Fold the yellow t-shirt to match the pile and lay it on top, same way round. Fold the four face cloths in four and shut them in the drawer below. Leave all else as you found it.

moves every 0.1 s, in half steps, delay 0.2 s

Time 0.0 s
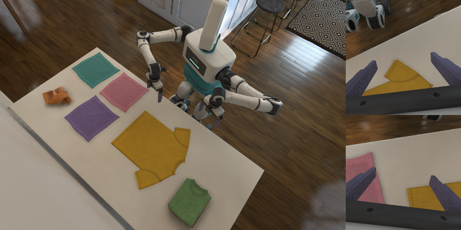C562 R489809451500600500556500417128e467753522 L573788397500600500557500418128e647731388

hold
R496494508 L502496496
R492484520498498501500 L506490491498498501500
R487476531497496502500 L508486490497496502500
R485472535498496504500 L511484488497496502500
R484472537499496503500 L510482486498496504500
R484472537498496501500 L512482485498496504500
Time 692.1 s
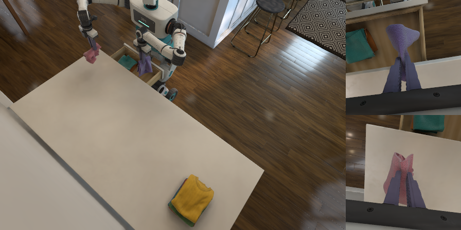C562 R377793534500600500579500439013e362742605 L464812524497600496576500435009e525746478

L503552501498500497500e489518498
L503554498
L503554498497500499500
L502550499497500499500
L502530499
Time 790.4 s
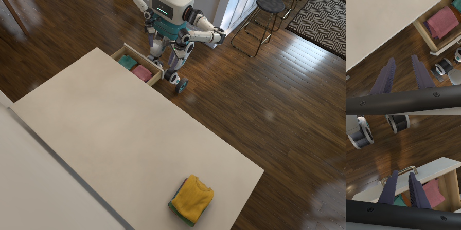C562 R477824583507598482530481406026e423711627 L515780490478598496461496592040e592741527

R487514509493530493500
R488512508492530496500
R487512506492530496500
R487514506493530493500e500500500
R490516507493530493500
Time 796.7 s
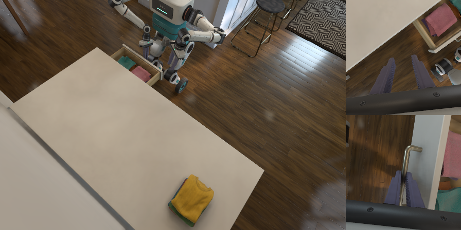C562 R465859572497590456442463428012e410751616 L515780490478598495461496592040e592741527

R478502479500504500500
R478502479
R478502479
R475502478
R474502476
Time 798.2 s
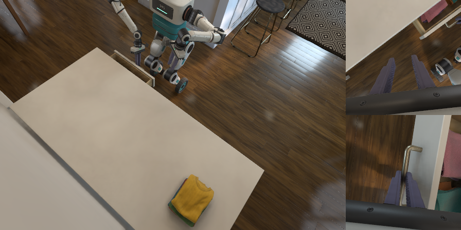C562 R449859553498590457441464427012e409747618 L515780490478598495461496592040e592741527

R471502479
R471502479
R471502479
R472502480501502502500
R476502482501500502500
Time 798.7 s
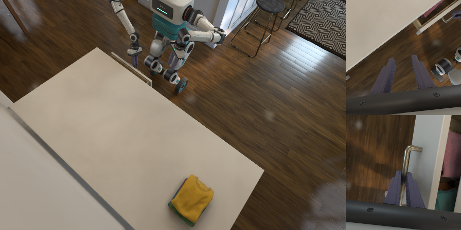C562 R443859546498590457441465427012e410746617 L515780490478598495461496592040e592741527

R476502482
R477502484
R480502485
R481502486
R482502488501502502500
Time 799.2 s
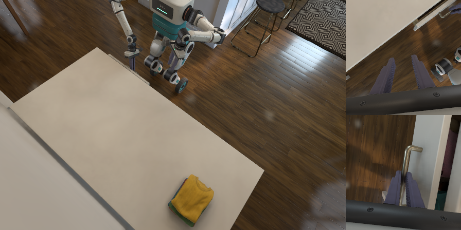C562 R439859540499591458441465427012e411746616 L515780490478598495461496592040e592741527

R483502490
R484502491
R487502495
hold
hold
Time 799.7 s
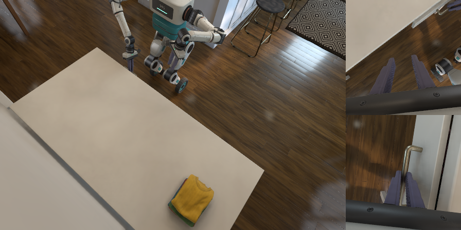C562 R436859537499591458441466427012e411747615 L515780490478598495461496592040e592741527

hold
R493502500
R492502498e495508503
R492502498e492514506
R491502497e493512504
R491502497e492516506
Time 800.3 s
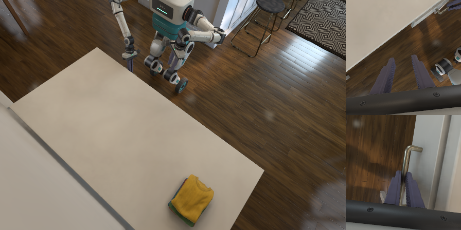C562 R436859536499591458441465427012e410749616 L515780490478598495461496592040e592741527

R491502497e493514504
R492502498501502502500e495512503
R491502497e495512503
R491502497e495514503
R491502497e495516503
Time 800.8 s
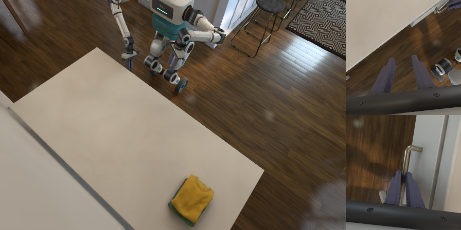C562 R435859535499591458441466427012e409752617 L515780490478598495461496592040e592741527

R492502498e495516503
R492502498e495516503
R493502500e497512502
R493502500e498508501
R493502497
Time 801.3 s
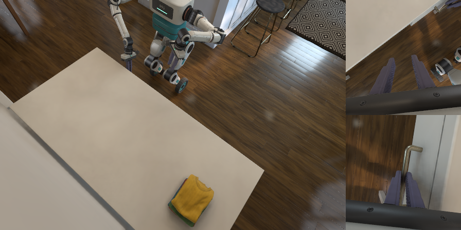C562 R433859534499591459441466427012e407756618 L515780490478598495461496592040e592741527

R493502497
R496504501
R497504502
R497504502
R497504502
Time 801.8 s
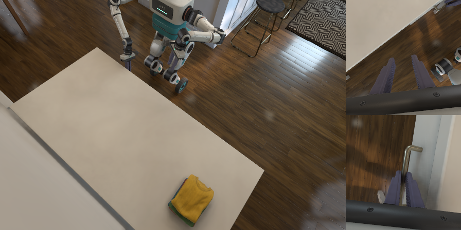C562 R432859532498591458441465427012e407757618 L515780490478598496461496592040e591741526

R497504502
R496504501
R496504501
R494504499
R493504497
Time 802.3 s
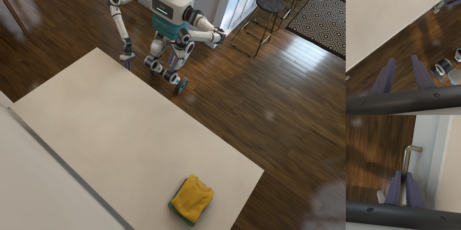C562 R432859532498591458441465427012e407757618 L515780491478598495461496592040e591741527

R491504494
R500502500500500500500
R498502501
hold
hold
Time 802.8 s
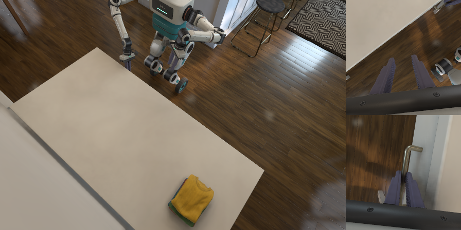C562 R432859532499591459441466427012e407758618 L515780490478598496461496592040e591741526

hold
hold
R497502499501502502513
R496502501
hold
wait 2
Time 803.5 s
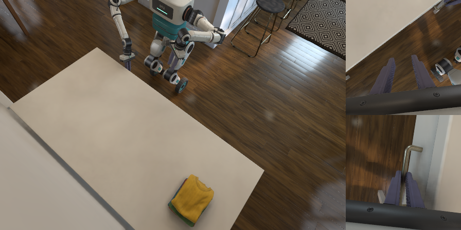C562 R432859532498591459441466427012e408758618 L515780490478598495461496592040e591741527

R503502501498500501500
hold
hold
hold
R501498502
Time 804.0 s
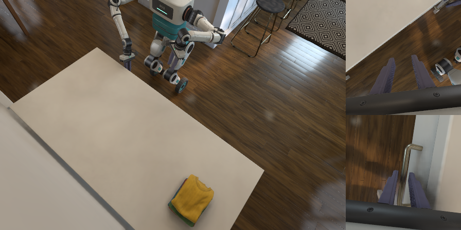C562 R431859532497591458441465427025e407758618 L515780490478598495461496592040e591741526

R501496502
R499492503
R502488506
R501484509
R501482509
R501480509
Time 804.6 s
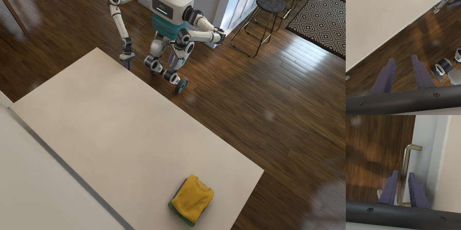C562 R431857533497591458441465427025e407756619 L515780490478598495461496592040e591741527

R501480509
R503480512
R503480515500500500535
R506478520
R510474525497500502500
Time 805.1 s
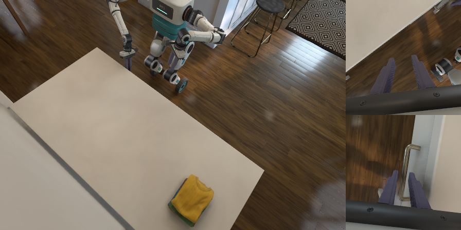C562 R432851536497591458441465427025e404751622 L515780490478598496461496592040e591741527

R513472530495502503500
R515474533495502503500
R516474535495502503500e492472520
R516472535495500503500
R515474536496500505500
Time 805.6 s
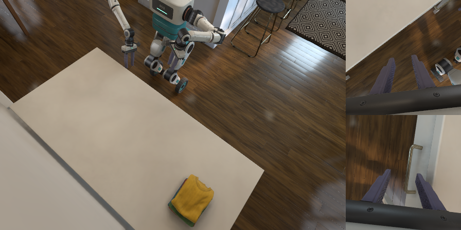C562 R435844544495589455441461429060e402745628 L515780490478598496461496592040e591741527

R515474536495502503520
R513472537495502503500
R513472540
R513474540
R513472540499500503500
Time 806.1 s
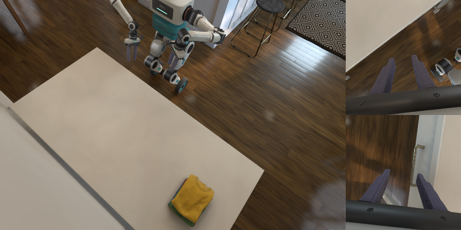C562 R439836554491586450442455432080e399740634 L515780490478598496461496592040e591741527

R513472540e496476522
R511474541498500501500e497476524
R512474543
R512474543
R507480529498500501500
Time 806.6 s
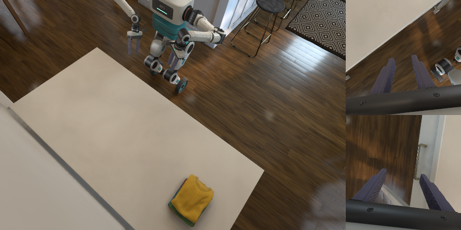C562 R443828566490585449443453433080e397735641 L515780490478598496461496592040e591741527

R503492512
hold
hold
hold
hold
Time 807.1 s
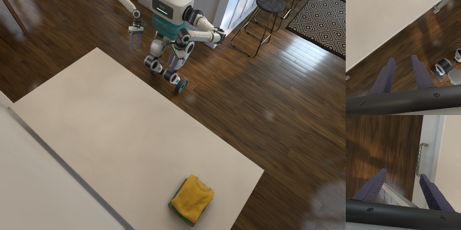C562 R444825570489585448443452433080e397733644 L515780490478598496461496592040e591741527

hold
hold
hold
hold
hold
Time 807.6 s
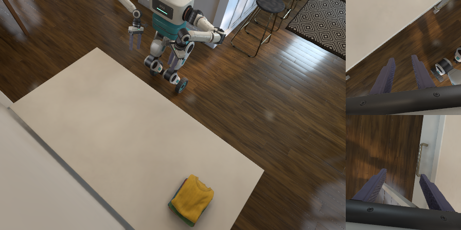C562 R444825570489585448443452433080e397733644 L515780490478598495461496592040e591741527

hold
hold
hold
hold
hold
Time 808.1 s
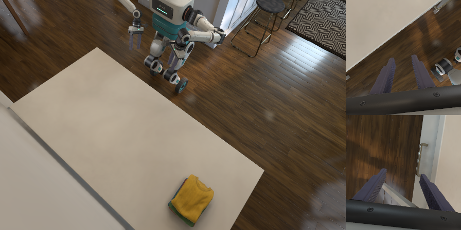C562 R444825570489585448443452433080e397733644 L515780490478598495461496592040e591741527

done
